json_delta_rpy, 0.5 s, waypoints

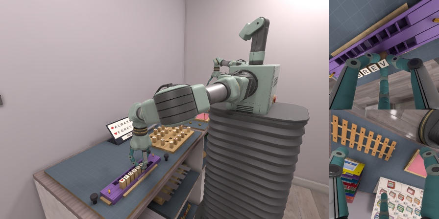R 471 -642 279, 0 0 -100, 0 100 0, 142, tips 0 -82 147, 71 41 147, -71 41 147. L 328 499 67, 0 5 -100, 13 -99 -5, 16, tips 0 14 146, 15 -9 147, -14 -8 147. Base. Camera -131 872 492, 62 -73 -28, -77 -64 -2

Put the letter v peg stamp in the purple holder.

{"right": {"position": {"x": 0.2, "y": 0.2, "z": 0.0}, "thumb": {"thumb_x": 0.0, "thumb_y": 0.1, "thumb_z": 0.0}, "index": {"index_x": -0.1, "index_y": -0.1, "index_z": 0.0}, "middle": {"middle_x": 0.1, "middle_y": 0.0, "middle_z": 0.0}}, "left": {"position": {"x": 3.2, "y": -8.3, "z": 31.8}, "rotation": {"roll": 0.0, "pitch": -0.3, "yaw": 6.0}, "grip": 0.20, "thumb": {"thumb_x": 0.0, "thumb_y": 8.6, "thumb_z": 0.6}, "index": {"index_x": 6.9, "index_y": -3.6, "index_z": 0.3}, "middle": {"middle_x": -6.6, "middle_y": -3.7, "middle_z": 0.3}}, "base": {"forward": -0.1, "left": 0.1, "turn_left": 0.0}}
